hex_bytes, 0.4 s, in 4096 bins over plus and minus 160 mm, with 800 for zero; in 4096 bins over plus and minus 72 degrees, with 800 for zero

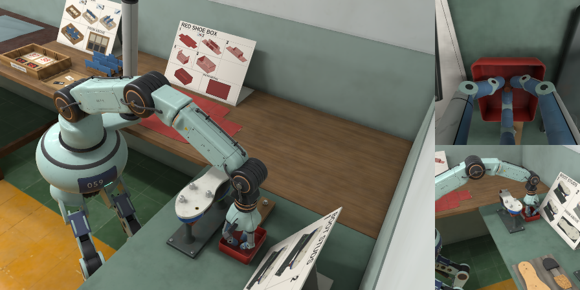R 109 885 719, 0 100 -1, -47 1 88, 12, tips 0 -14 146, 12 7 146, -13 6 146. Camera 915, 3 60 80, 100 -5 0

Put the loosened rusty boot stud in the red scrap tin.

8007FF808800800800E6480076883F8AA85784E756871858
